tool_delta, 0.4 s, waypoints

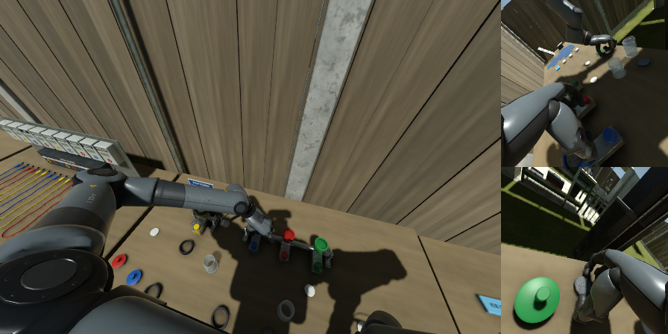R 262 774 -60, -2 100 0, -76 -2 -65, 19, tips 17 21 108, 26 69 109, 6 44 72, -13 40 64. L 40 657 291, 2 100 -2, -91 3 42, 30, tips 17 -15 108, 27 -79 109, 6 -44 73, -13 -40 65. Base. Camera 776, 0 68 73, 100 0 0

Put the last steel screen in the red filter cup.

R499500491500500501484t501503499i500497499m500500496r500500496 L589450512500502525501t500501500i500500501m500500501r500500501 B500500500
